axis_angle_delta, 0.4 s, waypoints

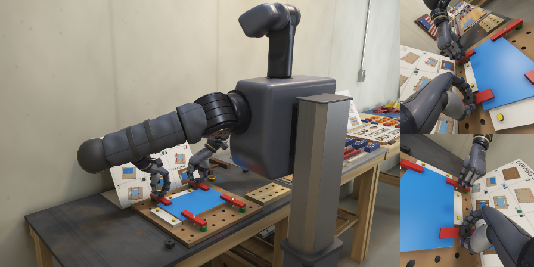R 473 -3 52, 0 0 -100, 35 94 0, 25, tips 14 27 124, 24 67 125, 7 66 126, -10 41 57, -21 41 52. L 448 197 52, 0 0 -100, -30 95 0, 25, tips 15 -26 124, 23 -67 125, 6 -66 125, -10 -42 56, -22 -42 51. Base. Camera -647 763 628, 79 -55 -26, -57 -82 0

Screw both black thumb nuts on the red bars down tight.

right position: 0.0 0.1 0.0; rotation: -0.01 -0.01 -1.00 42.4; gripper: 1.0; thumb: 0.5 1.9 -0.5; index: -0.2 -0.9 -0.2; middle: 0.0 -1.0 -0.3; ring: -0.1 0.1 -0.1; little: 0.0 0.1 -0.1
left position: -0.1 -0.1 0.0; rotation: 0.00 0.00 -1.00 41.5; gripper: 1.0; thumb: 0.1 -1.4 -0.3; index: -0.1 0.8 -0.2; middle: 0.0 0.7 -0.3; ring: 0.0 0.0 -0.1; little: 0.0 0.0 -0.1
base: 0.0 0.0 0.0
